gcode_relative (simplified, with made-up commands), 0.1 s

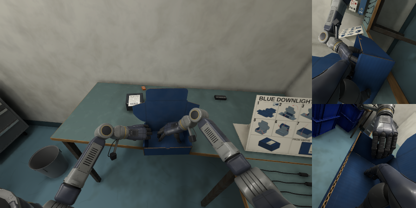R 529 -22 14, 2 2 -100, 3 100 2, 96, tips 15 -11 123, 21 104 125, 5 103 123, -12 105 122, -28 102 103. L 523 114 41, 55 -21 -81, 2 97 -24, 12, tips 16 -34 123, 21 -61 124, 3 -59 125, -13 -59 122, -28 -61 109. Base. Camera 114 10 645, 75 8 -66, 11 -99 0

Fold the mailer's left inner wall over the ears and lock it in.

T1 G91 G1 X0.0 Y0.0 Z0.0 A0.0 B0.0 C0.0 S95.5
T2 G91 G1 X0.0 Y0.0 Z0.0 A0.0 B0.0 C0.0 S0.0
T2 M100 (thumb) -0.2 -2.3 -1.2
T2 M100 (index) 0.3 2.0 -1.1
T2 M100 (middle) 0.7 1.8 -1.1
T2 M100 (little) 0.0 1.5 0.0
